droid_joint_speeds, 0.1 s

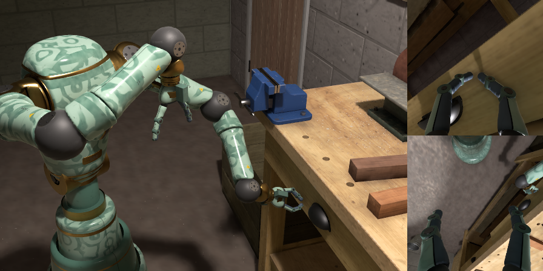R joints 104 12 -66 93 100 -115 -5, 357 21 379, 0 0 -100, 0 100 0, 83, tips 0 -50 96, 0 49 97. L joints 53 46 -90 71 -1 -74 -6, 464 390 19, 50 75 -42, -48 65 59, 6, tips 0 9 96, 0 -8 97. Torso joints 348. Camera 960 -560 839, -58 65 -50, 75 66 -2

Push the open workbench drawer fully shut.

[0.00, 0.00, 0.00, 0.01, 0.00, 0.00, 0.01, 0.00, 0.000, 0.000, 0.000, 0.000, 0.000, 0.000, 0.06, -0.07, 0.04, -0.40, 0.03, 0.33, -0.09, 0.74, 0.000, 0.000, 0.000, 0.000, 0.000, 0.000, 0.000]
